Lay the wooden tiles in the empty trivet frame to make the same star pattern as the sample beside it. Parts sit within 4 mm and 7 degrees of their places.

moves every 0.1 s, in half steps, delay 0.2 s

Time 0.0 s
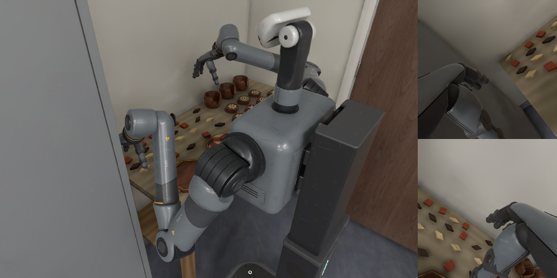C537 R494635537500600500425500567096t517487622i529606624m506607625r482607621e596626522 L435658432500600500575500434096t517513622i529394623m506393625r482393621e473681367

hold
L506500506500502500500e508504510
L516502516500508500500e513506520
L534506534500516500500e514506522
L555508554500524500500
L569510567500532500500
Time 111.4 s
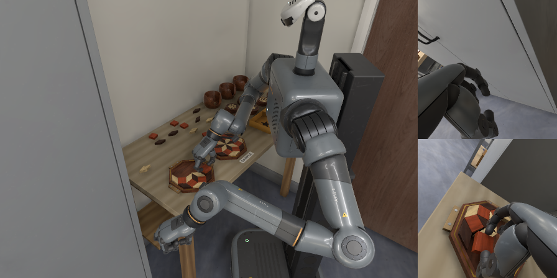C537 R491709475498600501419499441016t517524608i526567609m506545564r487542557e553664569 L472692373500600499599500516013t517474608i526433609m506456574r487460567e581658347

R500504500499502498500
R500508500498502496500
R500510500
R500512500
R498510496
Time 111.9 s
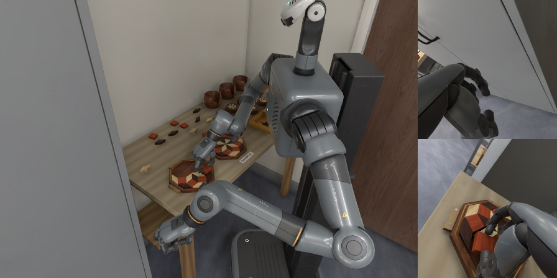C537 R491710475500600500418500442016t517524608i526567609m506545564r487542557e554664569 L472692373500600499599500516013t517474608i526433609m506456574r487460567e581658347

R497508495
R498508496
R499510498
hold
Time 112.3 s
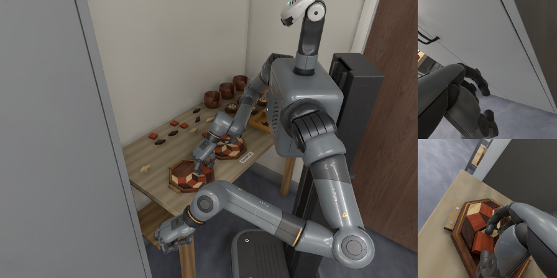C537 R491712475500600500418500442016t517524608i526567609m506545564r487542557e554665568 L472692373500600499599500516013t517474608i526433609m506456574r487460567e581658347

R502502499
hold
hold
hold
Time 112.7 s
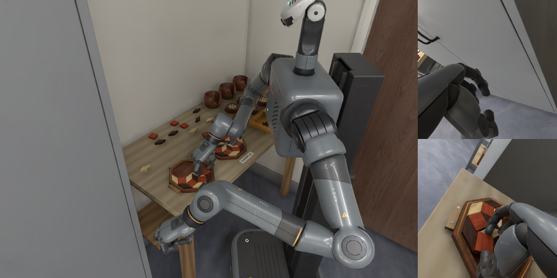C537 R491714474500600500419500442016t517524608i526567609m506545564r487542557e554665568 L472692373500600499599500516013t517474608i526433609m506456574r487460567e581658347

Rt501504499i500496499
Rt500500499i500499500
Rt500499500i500501500
Rt500498500i500502500
Rt500497500i500503500
Ri500503500
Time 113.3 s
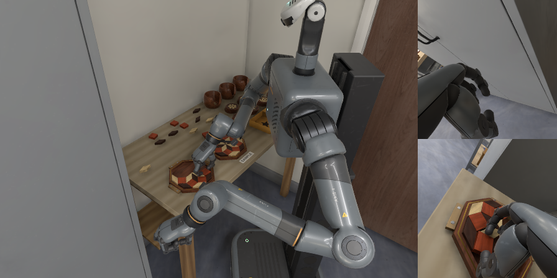C537 R491714474500600500419500442016t517523608i526567609m506545564r487542557e554665568 L472692373500600499599500516013t517474608i526433609m506456574r487460567e581658347

Ri500503500
Ri500503500
hold
hold
hold
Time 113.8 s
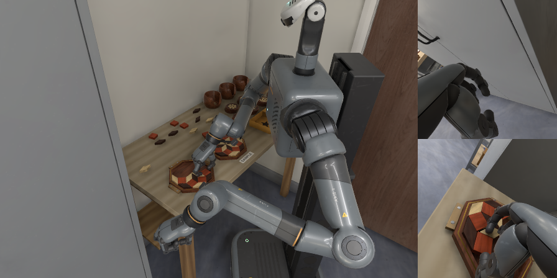C537 R491714474500600500419500442021t517520608i526572609m506545564r487542557e554665568 L472692373500600499599500516013t517474608i526433609m506456574r487460567e581658347

R501486502t501501500i500499500m500499511r500498510
R496472505500496500500t501504499i500497499m500499510r500498509
R478460522500488500500t501507498i500494498m500500505r500500504
R455456543500482500500t501508498i500493498m500500497r500500497
R438470562500478500500t500498501i500500501m500500502r500500502
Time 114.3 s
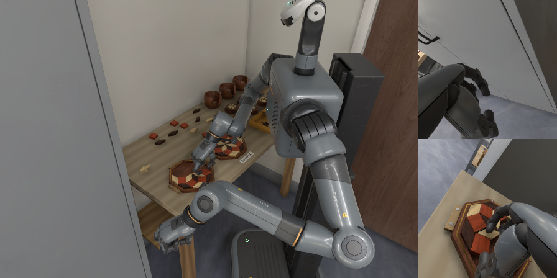C537 R491711475500600500419500441019t517522608i526571609m506543572r487540564e553664569 L472692373500600499599500516013t517474608i526433609m506456574r487460567e581658347

R428488572500476500500t499497502
R422498577500476500500t499496501
R422500577500476500500
R422500577500476500500
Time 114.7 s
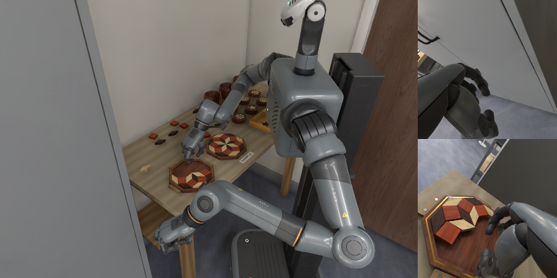C537 R478705487500600500429500429015t518524608i526568609m506543573r487540566e547649578 L472692373500600499599500516013t517474608i526433609m506456574r487460567e581658347

R422500577500478500500
R422500577499478498500
R422500577499476498500
R423502577500474500500
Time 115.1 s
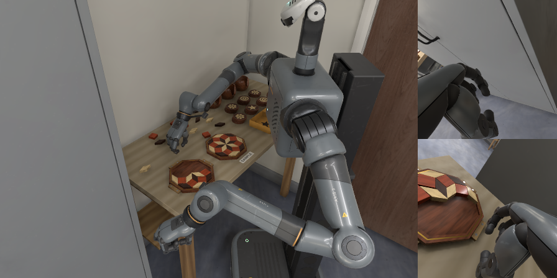C537 R459704506500600500444500417016t517523607i526569609m506544575r487540567e538634581 L472692373500600499599500516013t517474608i526433609m506456574r487460567e581658347

R424504574500476500500
R427508570500476500500
R435512564501478502500
R454514548501484502500
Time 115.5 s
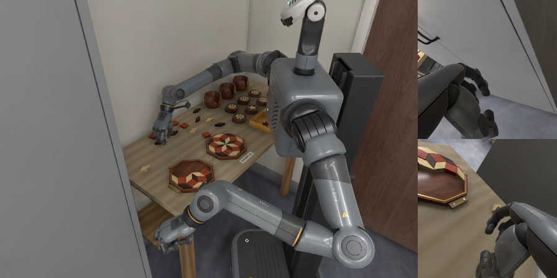C537 R444705521500600500458500409016t517523607i526569609m506544575r487540567e531635577 L472692373500600499599500516013t517474608i526433609m506456574r487460567e581658347

R471510530500492500500
R487504514
R497500504
R501500502503500501500
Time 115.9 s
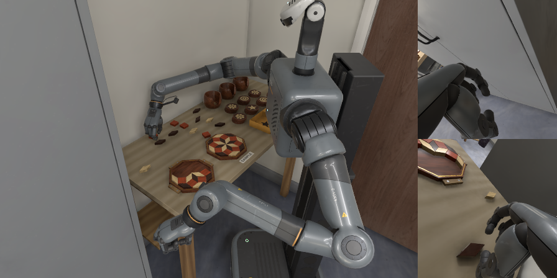C537 R433707531500600499470499405016t517523607i526569609m506544575r487540567e522639570 L472692373500600499599500516013t517474608i526433609m506456574r487460567e581658347

hold
hold
R504508500
R508516498
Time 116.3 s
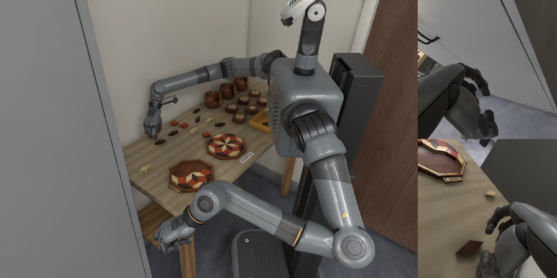C537 R433707532500600500470500405016t517523607i526569609m506544575r487540567e522638570 L472692373500600499599500516013t517474608i526433609m506456574r487460567e581658347

R510528497
R508536498499500503500
R506532499
R502522499500500500500
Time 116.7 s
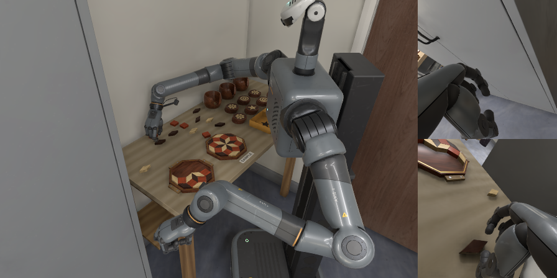C537 R434712531500600500470500405016t517523607i526569609m506544575r487540567e523641570 L472692373500600499599500516013t517474608i526433609m506456574r487460567e581658347

R499510498
hold
hold
Rt500503500i500497500
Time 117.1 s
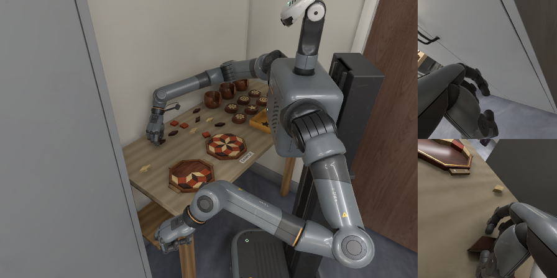C537 R435716531500600500470500405016t517523607i526569609m506544575r487540567e523642569 L472692373500600499599500516013t517474608i526433609m506456574r487460567e581658347

Rt500505500i499495500
hold
Rt500503500i499495500
Rt500502500i499495500
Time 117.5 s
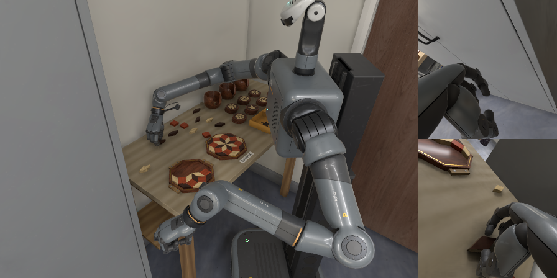C537 R435716531499600500470500405010t517527607i526565609m506544575r487540567e523642569 L472692373500600499599500516013t517474608i526433609m506456574r487460567e581658347

Rt500501500i500497500
Rt501500499i500498499r500500499
Rt501504498i500496497m500500497r500500497
Rt501506497i500494496
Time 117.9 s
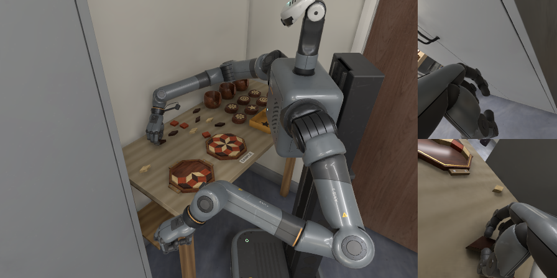C537 R435716531499600500470500405009t517527608i525562609m506544575r487540567e523642569 L472692373500600499599500516013t517474608i526433609m506456574r487460567e581658347

Rm500500497r500500497
Rt500508498i499492497m500500497r500500497
Rm500500497r500500497
Rm500500497r500500497
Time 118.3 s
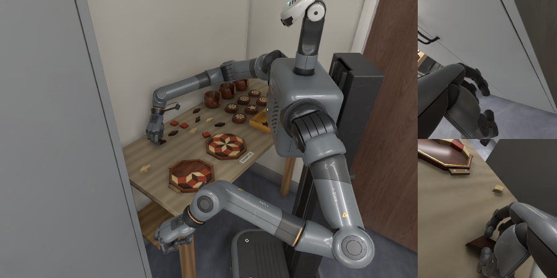C537 R435716531499600500470500405008t518528607i525562609m506544571r487540563e523642569 L472692373500600499599500516013t517474608i526433609m506456574r487460567e581658347

R500500500m500500497r500500497
R500488500
R503472496t501508497m500500497r500501498
R514454476500496500500e508474518
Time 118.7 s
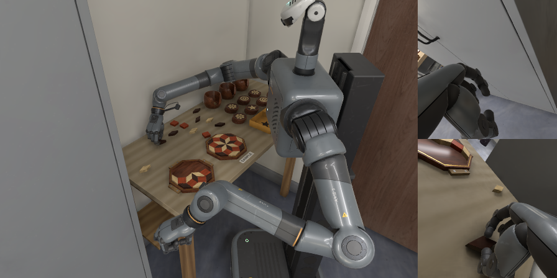C537 R435715531500600500470500405008t517528608i525562609m506544567r487540559e523642569 L472692373500600499599500516013t517474608i526433609m506456574r487460567e581658347

R529448450500494500500
R543462424500492500500m500501498r500501499
R552484407499492498500
R553496402500492500500
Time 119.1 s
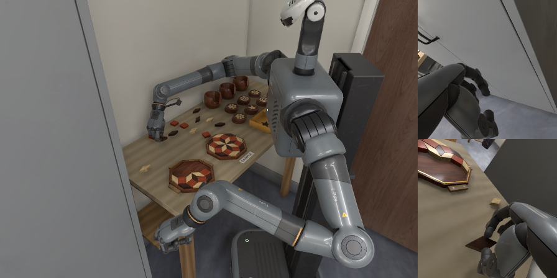C537 R439706524499600500473500404008t517528608i525562609m506544565r487541558e524638572 L472692373500600499599500516013t517474608i526433609m506456574r487460567e581658347

R553498402500492500500
R555500401497492499500e497506495
R555500401497492499500
R555502401500492500500
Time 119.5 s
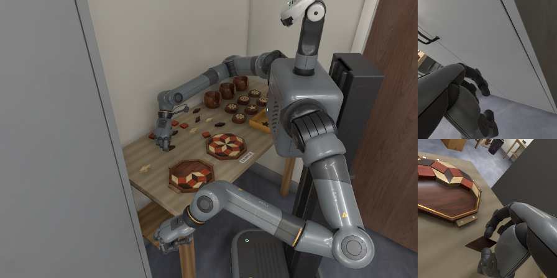C537 R452705500499600500479500402009t517528608i525562609m506545563r487542557e526638573 L472692373500600499599500516013t517474608i526433609m506456574r487460567e581658347

R555506401500492500500
R550512408498492501500
R544516419498494501500
R533516440500496500500
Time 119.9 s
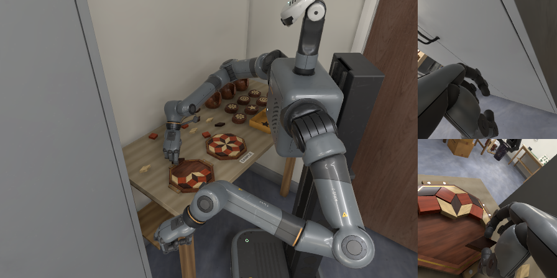C537 R463706478499600500485500401009t517528608i525562609m506545563r487542557e523643568 L472692373500600499599500516013t517474608i526433609m506456574r487460567e581657347

R521512463500496500500
R509506484
hold
hold
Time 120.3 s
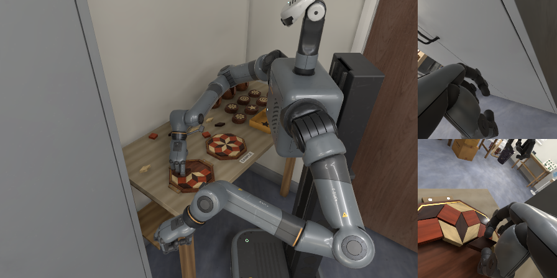C537 R468709469499600500488500401009t517528608i525562609m506545563r487542557e521647564 L472692373500600499599500516013t517474608i526433609m506456574r487460567e581657347

R497504499499498498500
R496508497499498494500
R496512497
R498514501
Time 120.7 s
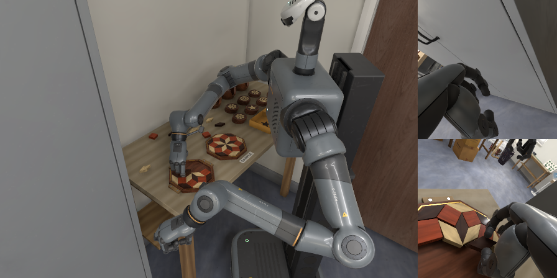C537 R468710469501600499489499401009t517528608i525562609m506545563r487542557e520648564 L472692373500600499599500516013t517474608i526433609m506456574r487460567e581657347

R504516498
R504514495
hold
hold
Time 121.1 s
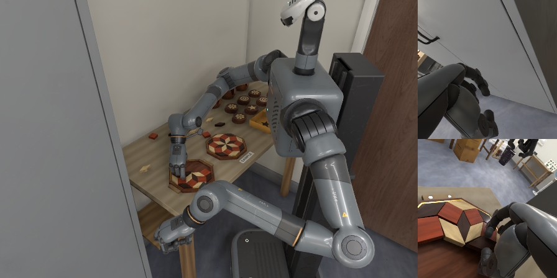C537 R468713468502600499489499401009t517528608i525562609m506545563r487542557e520649563 L472692373500600499599500516013t517474608i526433609m506456574r487460567e581657347

hold
Rt501506497i499494497
Rt501502499i500498499
Rt500499500i500501500
Rt500498500
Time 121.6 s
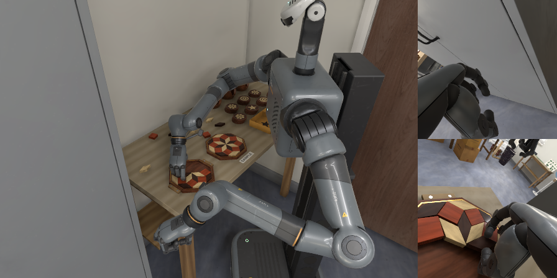C537 R468713468502600499489499401009t517528608i525562609m506545563r487542557e520649563 L472692373500600499599500516013t517474608i526433609m506456574r487460567e581657347

Rt500497500i500503500
Ri500505500m500499504r500499503
Rt500499500
Rm500500506r500499505
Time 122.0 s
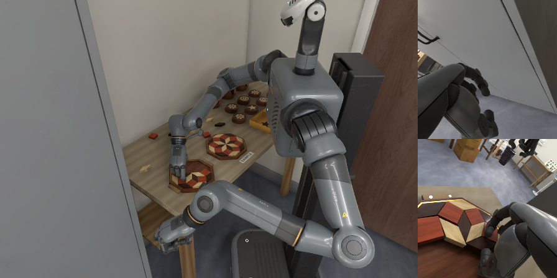C537 R468713468502600499489499401011t517526608i525563609m506545563r487542557e520649563 L472692373500600499599500516013t517474608i526433609m506456574r487460567e581657347

Rt500501500m500500506r500499505
Rm500500506r500499505
Rm500500504r500500504
hold
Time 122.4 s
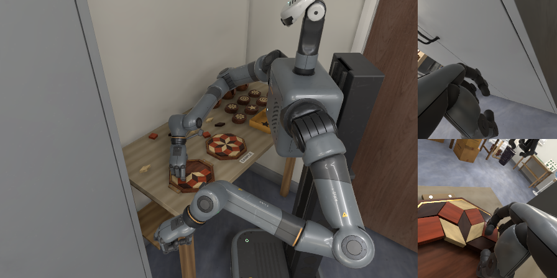C537 R468713468502600499489500401013t517525608i526567609m506544571r487540563e520649563 L472692373500600499599500516013t517474608i526433609m506456574r487460567e581657347

Rm500500501
Rm500500501
R500488500
R499476503501502502500t500498500i500502500
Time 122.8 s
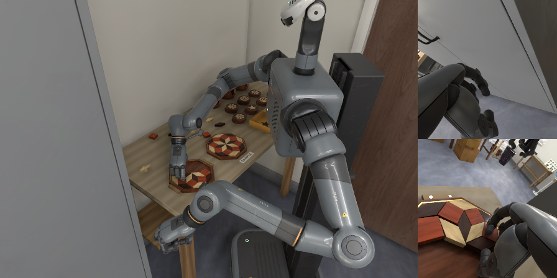C537 R468713468502600499489499401013t517526608i526567609m506544574r487541566e520649563 L472692373500600499599500516013t517474608i526433609m506456574r487460567e581657347

R488460520500506504500t500494500i500506500
R476452543498510505500
R463464566498514505500
R452484583499516507500
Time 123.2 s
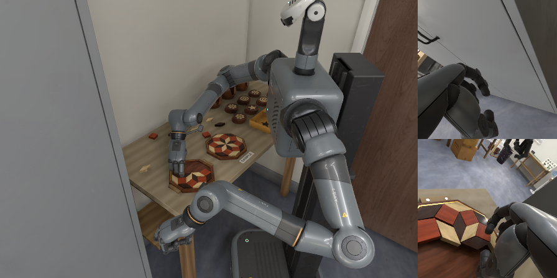C537 R466706473499600499485499401020t517522608i526572609m506544575r487541566e522645567 L472692373500600499599500516013t517474608i526433609m506456574r487460567e581657347

R447496591501516506500e523470533
R448500593501516506500e520470528
R449500590502516508500
R449502590502516508500
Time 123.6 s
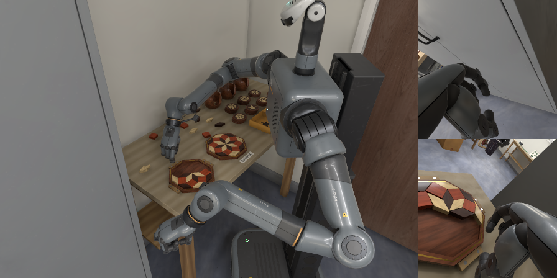C537 R455703492494600499473498404021t517520608i526573609m506544575r487541566e527639574 L472692373500600499599500516013t517474608i526433609m506456574r487460567e581658347

R447500591502516508500
R447500591502518508500
R447502591502518508500
R449502590502516508500
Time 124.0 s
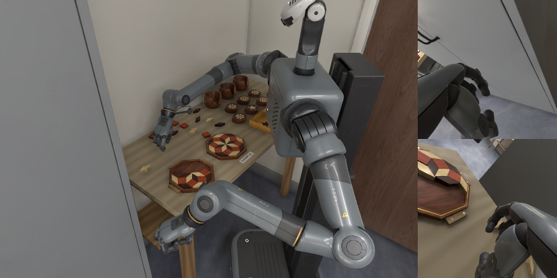C537 R443703511489599502461497408021t517520608i526573609m506544575r487541566e531636577 L472692373500600499599500516013t517474608i526433609m506456574r487460567e581658347

R447502591502516508500
R449504590504516507500
R452510583504516507500
R456512574503514505500
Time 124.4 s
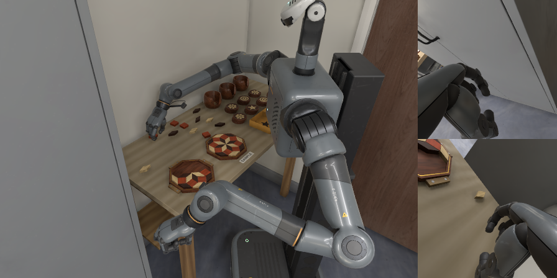C537 R433704529484599504452496413021t517520608i526573609m506544575r487541566e532635578 L472692373500600499599500516013t517474608i526433609m506456574r487460567e581658347

R466512555503510505500
R480508534502506504500
R491504516
hold
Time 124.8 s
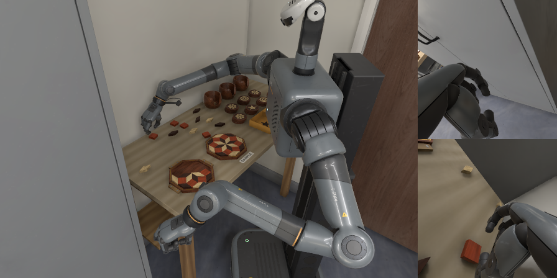C537 R425706543481598508444496417021t517520608i526573609m506544575r487541566e530637576 L472692373500600499599500516013t517474608i526433609m506456574r487460567e581658347

hold
hold
hold
R499508498e497496499
R501516497
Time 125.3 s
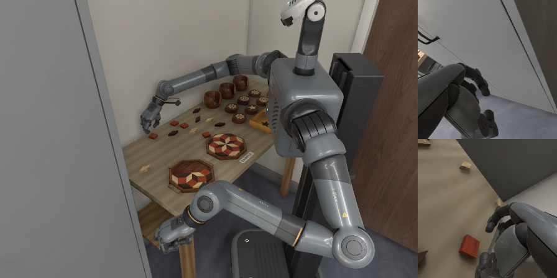C537 R424706544481598508444496417021t517520608i526573609m506544575r487541566e530637576 L472692373500600499599500516013t517474608i526433609m506456574r487460567e581658347

R501528497
R501538497
R501534497
R499522498
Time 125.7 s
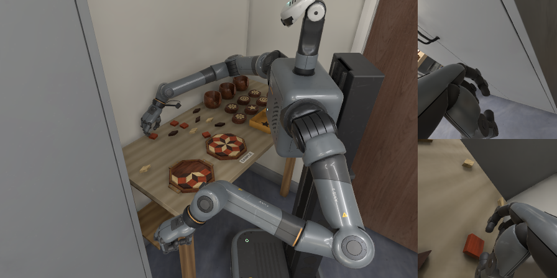C537 R424712544481598508444496417021t517520608i526573609m506544575r487541566e529639574 L472692373500600499599500516013t517474608i526433609m506456574r487460567e581658347

R500510500
hold
hold
Rt500505500i499495500
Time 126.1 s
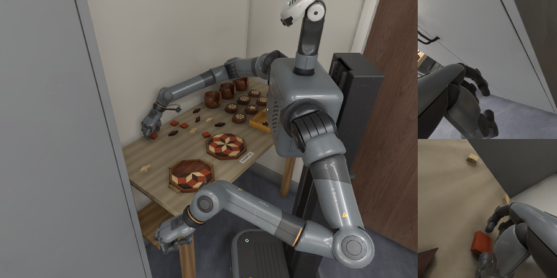C537 R424715544481598508444496417021t517520608i526573609m506544575r487541566e528641574 L472692373500600499599500516013t517474608i526433609m506456574r487460567e581658347

hold
Ri499495500
Ri499494500
Rt500498499i500498499
Rt501502498i500496497m500500498r500500499
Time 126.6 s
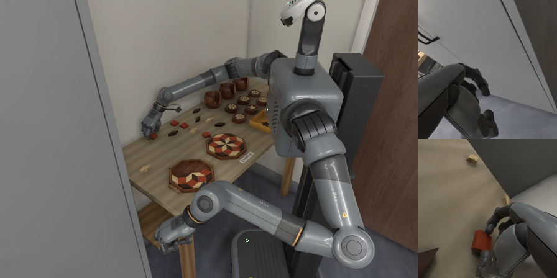C537 R424715544481598508444496417015t517524608i526568610m506544575r487541566e528641574 L472692373500600499599500516013t517474608i526433609m506456574r487460567e581658347

Rt501506497i500494496m500500497r500500497
Rt501507498m500500497
Rt500508498i499492497m500500497r500500497
Rm500500497r500500497
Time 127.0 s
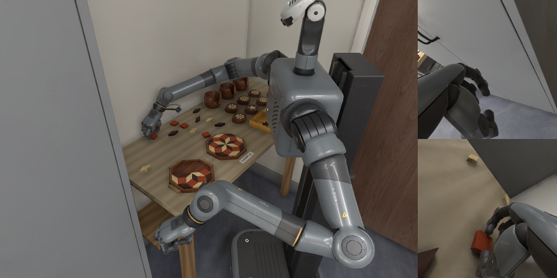C537 R424715544481598508444496417015t517524607i526567609m506544572r487541564e528641574 L472692373500600499599500516013t517474608i526433609m506456574r487460567e581658347

Rt501507498m500500497
Rm500500497r500500497
hold
R500494500m500500497r500501497
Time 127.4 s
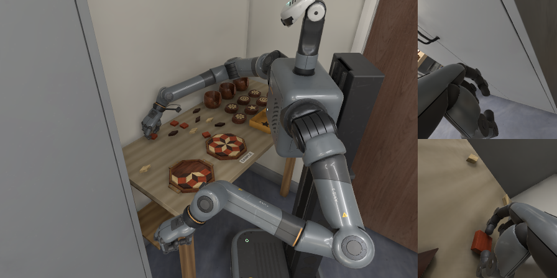C537 R424715544481598508444496417015t517524608i526567609m506544569r487541561e528641574 L472692373500600499599500516013t517474608i526433609m506456574r487460567e581658347

R500482500
R507464487501504502500m500500497r500501498
R519450464501508502500
R534456438500508500500
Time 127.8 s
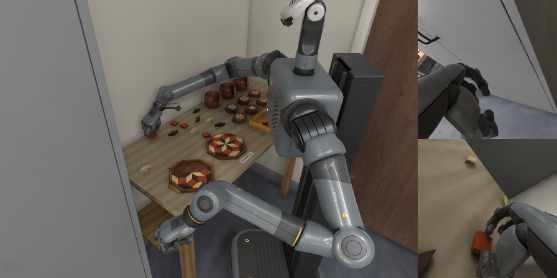C537 R425711543480598509443496418015t517524608i526567609m506544565r487542558e529639575 L472692373500600499599500516013t517474608i526433609m506456574r487460567e581658347

R546474418500510500500
R551492406500512500500
R551498401497512499500
R551500401497510499500
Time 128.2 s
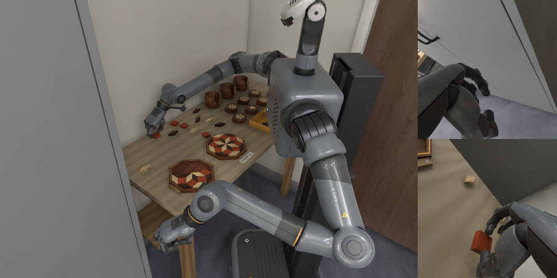C537 R434705526481598511437496423015t517524608i526567609m506544564r487542557e534637579 L472692373500600499599500516013t517474608i526433609m506456574r487460567e581658347

R551498401500510500500
R549498402500512500500
R550498404500512500500
R550502404500510500500
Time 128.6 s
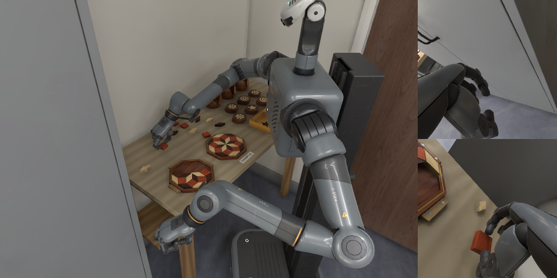C537 R445705505482598512431496428015t517524608i526567609m506544564r487542557e536646575 L472692373500600499599500516013t517474608i526433609m506456574r487460567e581658347

R550504404500510500500
R549508407500510500500
R544514414501510502500
R537516430501508502500
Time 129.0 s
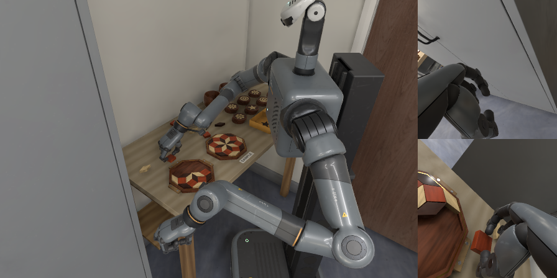C537 R455706484483598513425496434015t517524608i526567609m506544564r487542557e536659566 L472692373500600499599500516013t517474608i526433609m506456574r487460567e581658347

R526514452500506500500
R513510474
hold
hold
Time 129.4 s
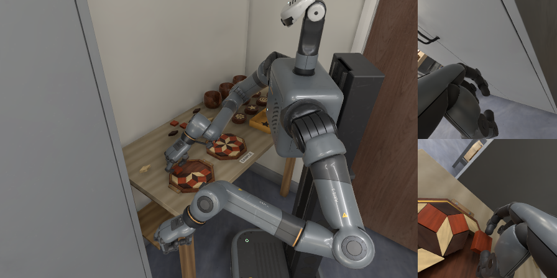C537 R461708473483598514422496438015t517524608i526567609m506544564r487542557e535666558 L472692373500600499599500516013t517474608i526433609m506456574r487460567e581658347

R501500502
hold
R502502499
R502506499500498500500
R502510499
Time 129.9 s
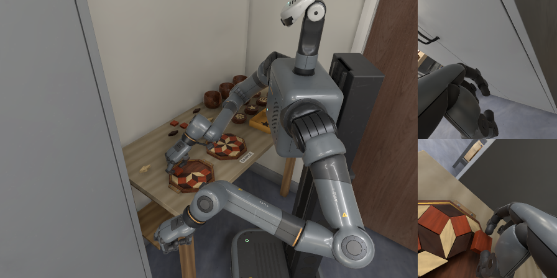C537 R461709473483598514422496437015t517524608i526567609m506544564r487542557e535666558 L472692373500600499599500516013t517474608i526433609m506456574r487460567e581658347

R501512502
R500510500
R501508497
R503506496
